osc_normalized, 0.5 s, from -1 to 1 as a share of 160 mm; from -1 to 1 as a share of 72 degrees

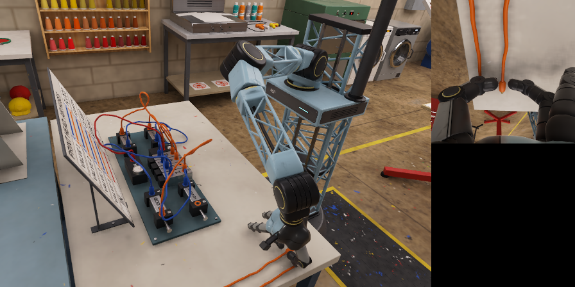R 589 562 16, -22 -7 -97, 8 -100 5, 18, tips 0 -22 158, 30 122 159, 0 20 160, -30 124 157. Base. Camera 1107 930 746, -46 -71 -54, -87 49 8

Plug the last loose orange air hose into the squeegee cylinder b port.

[-0.016, -0.006, -0.069, 0.000, 0.000, 0.000, 0.81, 0.000, -0.002, 0.009, 0.000, 0.007, -0.005, 0.000, 0.012, 0.011, 0.000, 0.006, -0.006, 0.000, 0.000, 0.000]
